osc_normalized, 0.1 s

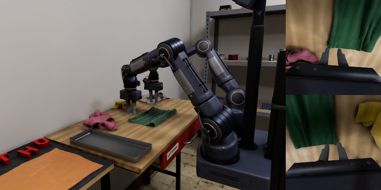R 537 -134 860, 0 1 -100, 100 2 0, 25. L 534 119 860, 0 0 -100, -100 -2 0, 23. Base. Camera -106 1013 1219, 52 -82 -24, -85 -53 -3

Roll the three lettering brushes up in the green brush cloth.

[-0.113, 0.051, 0.002, 0.000, 0.000, 0.000, 0.05, -0.108, -0.069, 0.002, 0.001, 0.001, -0.014, 0.05, 0.000, 0.000, 0.000]
